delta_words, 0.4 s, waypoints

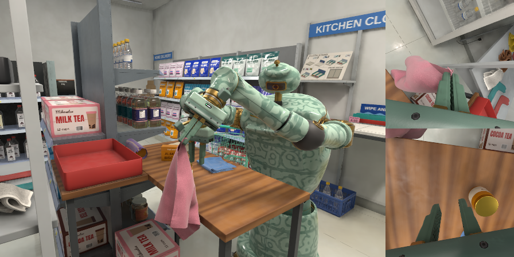R 18 274 786, 0 100 0, -83 0 56, 30. L -20 150 594, -56 72 -41, -82 -54 18, 2. Base. Camera 374, 0 20 98, 100 -2 0

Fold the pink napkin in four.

R right 0 open 1 L right 1 down 2 tipaway 0 close 1 B500500500
